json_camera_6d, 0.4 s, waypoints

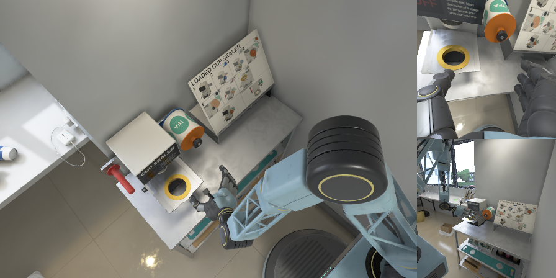R 6 186 1074, -27 -35 89, 80 -60 1, 139, tips 0 -83 176, 30 80 178, 0 80 178, -30 80 178. Base. Camera 1281, -7 -45 -89
{"arm": {"position": [0.006, 0.186, 1.074], "rotation": [-0.536, -0.715, -0.448, 0.798, -0.602, 0.007], "gripper": 0.139, "thumb": [0.000, -0.083, 0.176], "index": [0.030, 0.080, 0.178], "middle": [0.000, 0.080, 0.178], "ring": [-0.030, 0.080, 0.178]}, "base": [0.000, 0.000, 0.000]}

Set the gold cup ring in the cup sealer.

{"done": true}
